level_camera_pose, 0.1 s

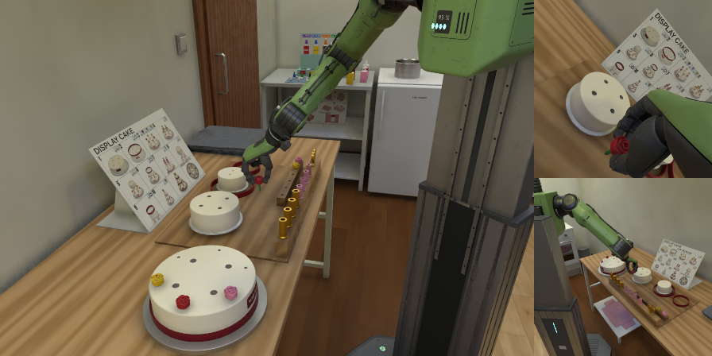R -40 525 1068, 6 98 16, -98 2 20, 20, tips 15 27 124, 24 62 126, 7 62 126, -10 43 56. Base. Camera 676, -1 44 90, 100 3 0
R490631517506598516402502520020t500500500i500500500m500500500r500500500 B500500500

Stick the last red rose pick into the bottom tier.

R485629502502599517400502501005t502517495i498492498m500492497
